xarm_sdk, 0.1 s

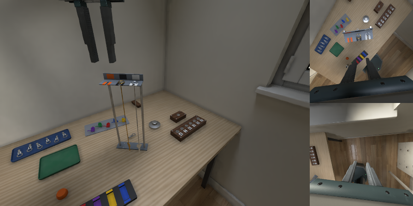R 516 -479 492, 0 0 -100, -68 -73 0, 37. L 424 293 491, 0 0 -100, 28 -96 0, 37. Base. Camera 138 33 562, 80 32 -50, 37 -93 0
right.set_servo_cartesian([515.8, -479.4, 492.4, 179.9, 0.1, -42.9])
right.set_gripper_position(244)
left.set_servo_cartesian([423.9, 293.0, 491.1, -180.0, 0.2, 16.1])
left.set_gripper_position(244)
base.move(0.0, 0.0, 0.0)

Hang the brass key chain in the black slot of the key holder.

finish()
